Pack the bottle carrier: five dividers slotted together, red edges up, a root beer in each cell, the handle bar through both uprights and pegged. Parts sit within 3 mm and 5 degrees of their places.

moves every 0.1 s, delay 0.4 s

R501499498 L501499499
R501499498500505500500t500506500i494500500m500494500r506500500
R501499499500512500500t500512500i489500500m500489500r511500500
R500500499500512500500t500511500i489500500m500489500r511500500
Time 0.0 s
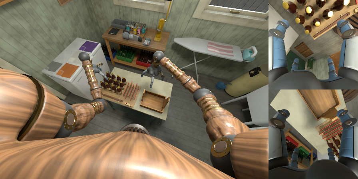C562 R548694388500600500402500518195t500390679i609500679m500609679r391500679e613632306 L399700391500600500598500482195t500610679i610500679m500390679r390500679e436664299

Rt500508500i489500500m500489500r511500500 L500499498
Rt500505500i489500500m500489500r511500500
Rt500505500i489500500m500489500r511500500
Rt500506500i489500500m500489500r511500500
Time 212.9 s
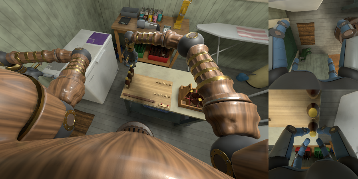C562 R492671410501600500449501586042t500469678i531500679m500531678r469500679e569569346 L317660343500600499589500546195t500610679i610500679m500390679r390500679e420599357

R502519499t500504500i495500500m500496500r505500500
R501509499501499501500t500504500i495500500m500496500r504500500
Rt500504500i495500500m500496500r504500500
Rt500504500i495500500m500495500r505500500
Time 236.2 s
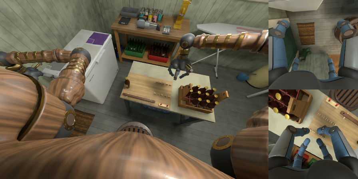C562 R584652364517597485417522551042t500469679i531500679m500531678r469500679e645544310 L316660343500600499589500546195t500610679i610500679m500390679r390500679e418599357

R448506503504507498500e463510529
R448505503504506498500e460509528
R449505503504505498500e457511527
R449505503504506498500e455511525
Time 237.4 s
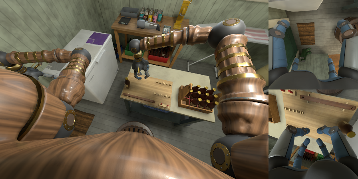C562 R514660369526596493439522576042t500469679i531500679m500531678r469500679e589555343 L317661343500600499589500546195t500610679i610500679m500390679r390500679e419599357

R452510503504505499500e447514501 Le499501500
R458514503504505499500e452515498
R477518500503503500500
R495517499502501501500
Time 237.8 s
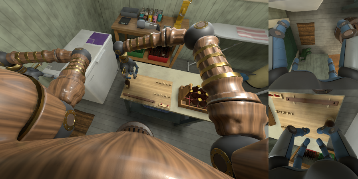C562 R491663371529596496447520582042t500469679i531500679m500531678r469500679e566560346 L317661343500600499589500546195t500610679i610500679m500390679r390500679e420599357

R504511499
hold
R502499499501500500500
hold
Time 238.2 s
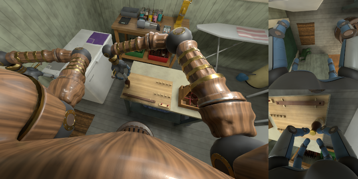C562 R480670372530595498452517586042t500469679i531500679m500531678r469500679e553565345 L318660343500600499589500546195t500610679i610500679m500390679r390500679e421599357

R500501499t500503500i496500500m500498500r502500500
R505511499t500505500i494500500m500496500r505500500
R509521499500500501500t500505499i494500499
R508518499t500505500i494500499m500496500r505500500
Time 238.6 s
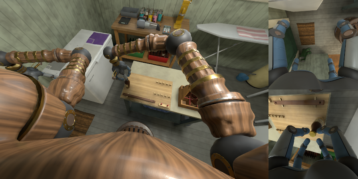C562 R480671372530595498452517586042t500469679i531500679m500531678r469500679e553566345 L317660343500600499589500546195t500610679i610500679m500390679r390500679e420599357

R504509498t500505500i494500500m500496500r505500500e498503499
R501502498t500504500m500496500r505500500e497500499
Rt500505500i500499500m500495500r505500500
Rt500505500i501500499m500495500r501500500
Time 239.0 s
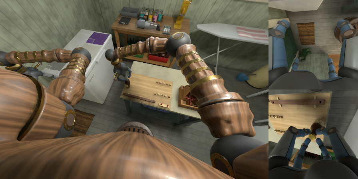C562 R482677372529596498452517586034t500474679i525500679m500528679r473500679e554569345 L317660343500600499589500546195t500610679i610500679m500390679r390500679e420599357

Rt500501500i497500499m500499500r503500499
Rt500509494i483500492m500486492r516500491
Rt500518488i471500483m500473483r529500482
Rt500521486i469500480m500469480r533500479
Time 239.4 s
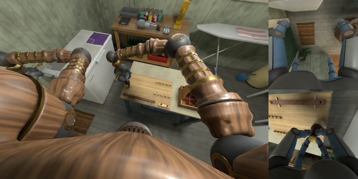C562 R483680372529596498452516586024t500480680i522500679m500524680r476500680e554570345 L317661343500600499589500546195t500610679i610500679m500390679r390500679e420599357

Rt500516490i475501485m500475485r527501484
hold
R501497499
R502487499
R504475498t500517490i473501484m499474484r528501483
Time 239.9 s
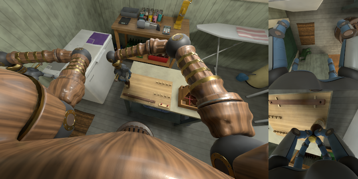C562 R483680372529596498451516586021t500482678i519500678m500522678r478499679e555571345 L317661343500600499589500546195t500610679i610500679m500390679r390500679e420599357

R514467492500498500500t500519488i470501480m499470481r531500480e517479502
R527466486500495500500t500521486i467501477m499467478r534500477e530474502
R539475481500493501500t500522485i465501476m499466476r536500475e540478500
R546486478499493501500t500522486e546485497
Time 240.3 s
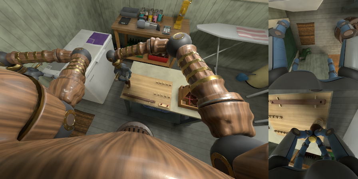C562 R483675372529596499451516586021t500482678i519500678m500522678r479500679e556568345 L317661343500600499589500546195t500610679i610500679m500390679r390500679e420599357

R549492476498493500500i466501476e546489495 Le499500499
R548493476498492500500e544489493
R547492477499492501500e545485490
R548494476499492500500e543488488
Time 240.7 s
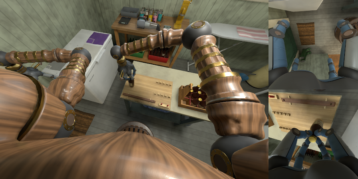C562 R496664366527596502444514582020t500482677i519500678m500522678r479500678e569558346 L317660343500600499589500546195t500610679i610500679m500390679r390500679e420599357

R547491476499492500500e544486485
R548492476499492500500e543487483
R548492476499492500500e544487480
R548492477499493500500e541486478
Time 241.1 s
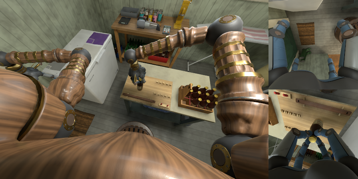C562 R519662355526597504433514573020t500482677i519500678m500522678r479500678e596550341 L317660343500600499589500546195t500610679i610500679m500390679r390500679e419599357

R548493477499493500500e540485475
R547492476499492500500e542483471
R547492476499492500500i466502476m498465476r535500476e540483468
R547492476500492500500e538482465
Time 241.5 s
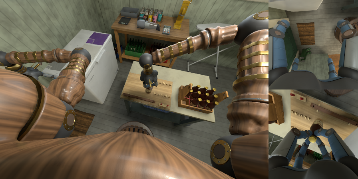C562 R540659346524597507424514564020t500482677i519500678m500522678r479500678e616544332 L317661343500600499589500546195t500610679i610500679m500390679r390500679e419599357

R548492476500492500500e537482461
R548492476499493500500e536481457
R548493477499493500500e533480454
R547493477500492500500e531479450
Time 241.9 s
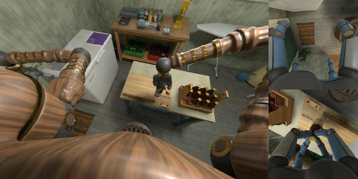C562 R561656336522597510417514554020t500482677i519500678m500522678r479500678e635536318 L317660343500600499589500546195t500610679i610500679m500390679r390500679e419599357

R547492476500492499500e529477447
R548492476500493499500e523476445
R537494483500495500500e515480456
R517497493e505490481
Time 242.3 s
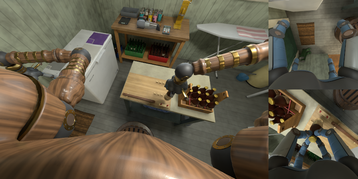C562 R582654327520597512411514543020t500482677i519500678m500522678r479500678e651527296 L316660343500600499589500546195t500610679i610500679m500390679r390500679e418599357

R503498499
hold
hold
R500498498500499500500
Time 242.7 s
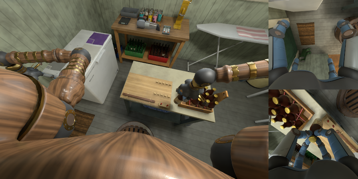C562 R597652321519597514408513536020t500482677i519500678m500522678r479500678e658519279 L316660344500600500589500546195t500610679i610500679m500390679r390500679e418599358

hold
hold
R500499499
Rt499521487i465503475m497465475r535501476
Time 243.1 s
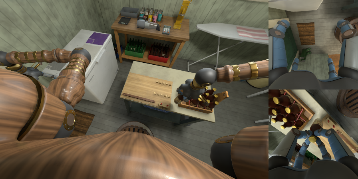C562 R597652320520597513407514535020t500482677i519500678m500522678r479500678e658519278 L316660343500600499589500546195t500610679i610500679m500390679r390500679e419599357

R500499500
R500499500
R500499499
hold
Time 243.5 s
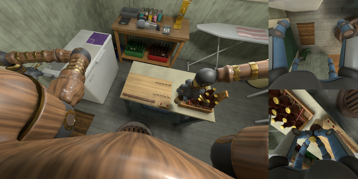C562 R597652321520597513407514535020t500482677i519500678m500522678r479500678e658519278 L316660343500600499589500546195t500610679i610500679m500390679r390500679e418599358

hold
R510500498e510510487
R520502497501500501500e519520471
R526504496e524526460
R529503495501500501500e522530455
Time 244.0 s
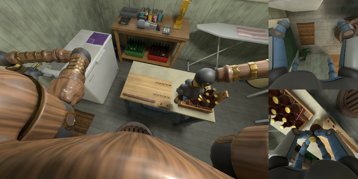C562 R597652321520597513407514535020t500482677i518500678m499522678r479500678e658519279 L316660343500600499589500546195t500610679i610500679m500390679r390500679e418599358

R529502495e518525457
R527501495
R526501496
R524500499
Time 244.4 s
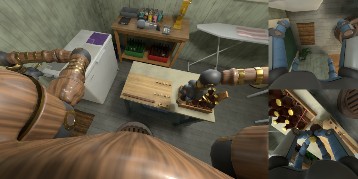C562 R606654320518597514407513535020t500482677i518500678m499522678r479500678e668530262 L316661343500600499589500546195t500610679i610500679m500390679r390500679e418599357

R520501505t499520487i466502476m498464475r536501476
R517503510t499520488
R511505510t499520488
R506506506t499520488
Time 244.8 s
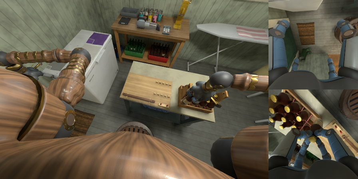C562 R618655319518597514407512535020t500482677i518500678m499522678r479500678e671531249 L316660344500600499589500546195t500610679i610500679m500390679r390500679e418599358

R502504502t499520487
Rt499521487
Rt499520487
Rt499520487
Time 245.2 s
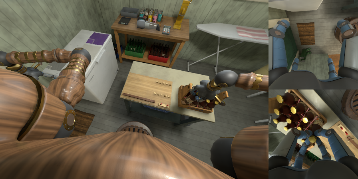C562 R624658323518597514407512535020t500482678i518500678m499522678r479499678e672533249 L316660343500600499589500546195t500610679i610500679m500390679r390500679e418599358

Rt499520487m498464474r536502475
Rt499520487
Rt499520487
R500497498t499520487
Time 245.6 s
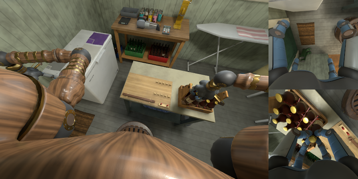C562 R625659324518597514407512535020t500482677i518500678m499522678r479499678e672534249 L316660343500600499589500546195t500610679i610500679m500390679r390500679e418599358

Rt499520487
Rt498520487
R499498499t498520488
Rt498520488
R499501500t498520488
R498507503t498520488
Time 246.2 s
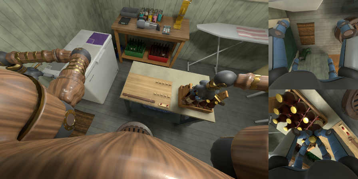C562 R625659324518597514407512535020t500482677i518500678m499522678r479500678e672533249 L316660343500600499589500546195t500610679i610500679m500390679r390500679e418599358

R498513503t498520488
R499517501t498520488
R500519499t498520488e502517508
R500519498t498520488e502516507
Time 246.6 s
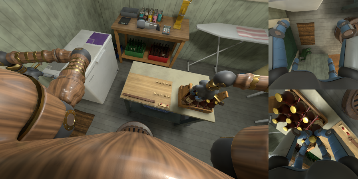C562 R624660325518597514407512535020t500482677i519500678m499522678r479500678e672535251 L316660343500600499589500546195t500610679i610500679m500390679r390500679e418599358

R500519498t498520488e502518506
R499520499t498520488e502520506
R499518499t498520488e501519506
R500515499t498520488e500515506
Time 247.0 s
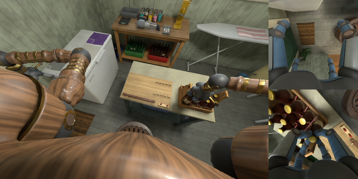C562 R624669325518597514407512535020t500482678i518500678m499522678r479500678e673543253 L316660343500600499589500546195t500610679i610500679m500390679r390500679e418599358

R500510498t498520488e500508505
R499503498t498520488e500503503
Rt498520488r535502476
Rt498520488r535502477
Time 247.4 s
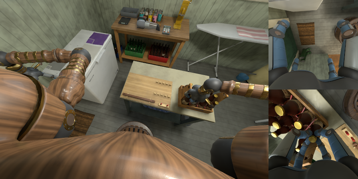C562 R624678325518597514407512535020t500482678i519500678m499522678r479500678e674551255 L316660343500600499589500546195t500610679i610500679m500390679r390500679e418599358

Rt498520488
R500502499t499510495i482501490m499480489r519501490
Rt500499500i499500500m500499500r501500500
Ri501500500m500501500r499500500
R501502499t500499500i501500500m500501500r499500500
Rt500499499i502501499m500502499r499501499
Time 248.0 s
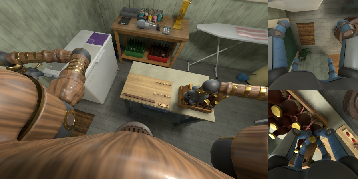C562 R624679325519597514407513535022t500481678i519500678m499523678r478499679e674552256 L316661344500600499589500546195t500610679i610500679m500390679r390500679e419600358

Rt500498499i503501499m500502499r498501499
Rt500490500i511501500m500509500r492501499
Rt500487501i516500501m501515501r489500500
Ri511500501m501510501r491500501
Rt500495501m500503501
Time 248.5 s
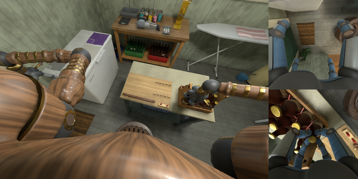C562 R624680325518597514407512535027t500479677i521500678m499525678r476500678e674552256 L316661344500600499589500546195t500610679i610500679m500390679r390500679e418599358

hold
Rt500499500m500498500
R500499499r498501501
hold
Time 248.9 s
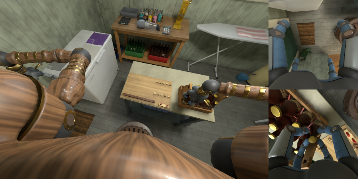C562 R624680325518597514407512535051t500466679i535500678m500536679r466500678e674552256 L316661343500600499589500546195t500610679i610500679m500390679r390500679e418599358

R500499499
Rr498500500
R499493498
R497481497
R495467496500504501500r500501500
R496456495501510502500r501500500
R496453497502514503500e497468486
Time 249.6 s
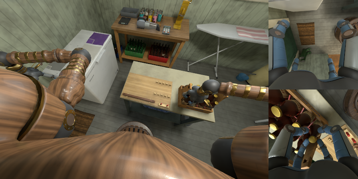C562 R624679325518597514407512535050t500465679i535500678m500535679r465500679e674551255 L316661343500600499589500546195t500610679i610500679m500390679r390500679e418599358

R496455498502517504500e495471489
R492462501502518505500e496480493
R485472502502518505500e497490502
R475484504501519504500
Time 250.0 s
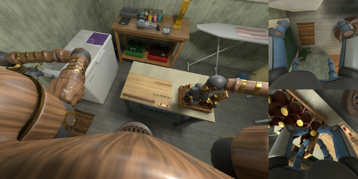C562 R623663323518597514411510545050t500465679i535500678m500535679r465500679e673539250 L316661343500600499589500546195t500610679i610500679m500390679r390500679e418600358

R465494506501519504500
R459503507501518504500
R457508506501518503500e495524546
R457512506502518503500e493528546
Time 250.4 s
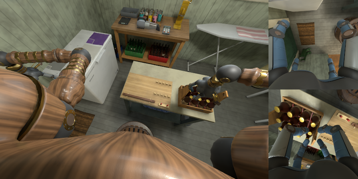C562 R617648324515598512426503567050t500465679i535500678m500535679r465500679e672533250 L316660344500600499589500546195t500610679i610500679m500390679r390500679e418599358

R457514506502518504500e491532544
R458516505501519504500e489532544
R459517505501519504500e485534543
R459518505501518503500e482537542
